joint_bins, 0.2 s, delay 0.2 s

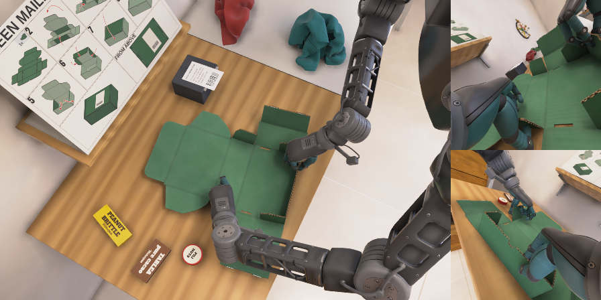R joints 13 17 -86 99 -26 -69 81, 268 83 57, 6 8 -100, 97 24 8, 0, tips 17 35 123, 21 48 125, 4 45 122, -11 43 120. L joints 6 28 -22 70 93 -54 -93, 455 202 28, 11 -29 -95, -33 89 -31, 31, tips 11 -14 108, 16 -77 107, 6 -43 74, -10 -41 66. Torso joints 551. Base. Camera 346 551 1138, 11 -41 -91, -98 -18 -4

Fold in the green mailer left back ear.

128 128 128 128 128 128 128 0 128 128 128 128 128 128 128 128 128 128 128 128 128 128 127 128 125 130 129 69 129 127 128 128 128 128 128 128 128 128 128 128 128 128 128 128
